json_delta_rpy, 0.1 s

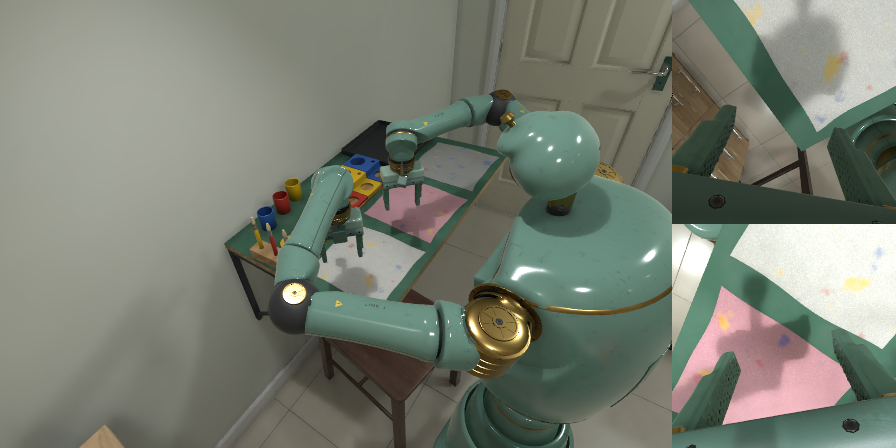R 473 -107 1084, 0 0 -100, 66 75 0, 77. L 461 164 1106, 0 0 -100, -66 -75 0, 77. Base. Camera -42 624 1782, 57 -51 -65, -73 -67 -12

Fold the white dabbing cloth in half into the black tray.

{"right": {"position": {"x": 2.9, "y": 4.7, "z": -7.6}, "rotation": {"roll": -0.2, "pitch": -0.3, "yaw": -3.3}, "grip": 0.65}, "left": {"position": {"x": 1.9, "y": -2.1, "z": -9.3}, "rotation": {"roll": 0.1, "pitch": -0.4, "yaw": -3.7}, "grip": 0.65}}
